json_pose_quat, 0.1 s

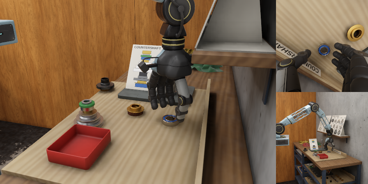R 756 255 69, 0 2 -100, -76 65 1, 72, tips 0 -48 176, 30 47 178, 0 47 178, -30 47 178. Camera 960 -362 373, -42 83 -37, 90 45 -2
{"arm": {"position": [0.756, 0.255, 0.069], "rotation": [0.004, -0.418, 0.908, 0.009], "gripper": 0.072, "thumb": [0.000, -0.048, 0.176], "index": [0.030, 0.047, 0.178], "middle": [0.000, 0.047, 0.178], "ring": [-0.030, 0.047, 0.178]}}

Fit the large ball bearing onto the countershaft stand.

{"arm": {"position": [0.752, 0.263, 0.063], "rotation": [0.001, -0.454, 0.891, 0.006], "ring": [-0.030, 0.046, 0.178]}}
